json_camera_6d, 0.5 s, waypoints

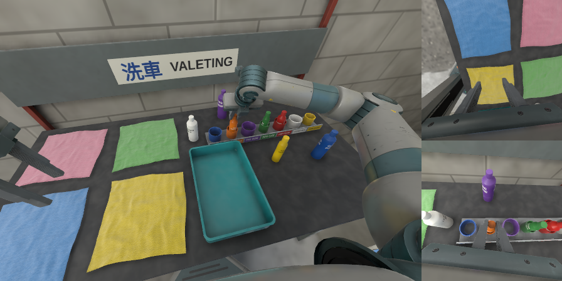R 102 -104 693, -4 21 98, 100 -6 5, 21. L -369 105 370, 14 64 76, -21 -73 65, 61. Base. Head -12 48. Camera 574, 0 -67 -74
{"right": {"position": [0.102, -0.104, 0.693], "rotation": [-0.065, -0.977, 0.203, 0.997, -0.056, 0.051], "gripper": 0.021}, "left": {"position": [-0.369, 0.105, 0.370], "rotation": [-0.967, 0.252, -0.035, -0.213, -0.728, 0.651], "gripper": 0.061}, "base": [0.000, 0.000, 0.000], "head": [-0.209, 0.837]}

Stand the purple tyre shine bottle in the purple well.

{"right": {"position": [0.102, -0.108, 0.689], "rotation": [-0.067, -0.976, 0.205, 0.997, -0.057, 0.050], "gripper": 0.056}, "left": {"position": [-0.369, 0.105, 0.370], "rotation": [-0.967, 0.251, -0.036, -0.213, -0.728, 0.651], "gripper": 0.061}, "base": [0.000, 0.000, 0.000], "head": [-0.209, 0.836]}
